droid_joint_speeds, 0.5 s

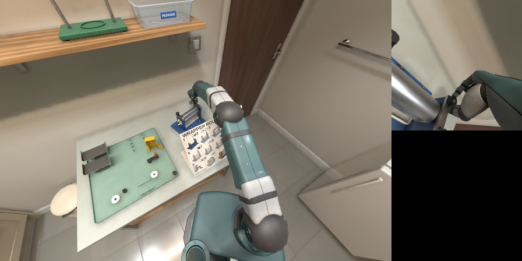R joints -27 61 54 24 -28, 751 357 159, 23 -19 -95, 65 76 1, 7, tips 11 31 124, 18 63 125, 6 44 67. Torso joints 660. Base. Camera 13 189 803, 59 13 -80, 21 -98 0

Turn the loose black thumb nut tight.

[0.06, 0.04, -0.09, 0.15, 1.09, 1.00, 0.002, -0.020, 0.010, -0.004, 0.022, 0.012, 0.000, 0.002, -0.006, 0.000, 0.000, 0.000, 0.002]
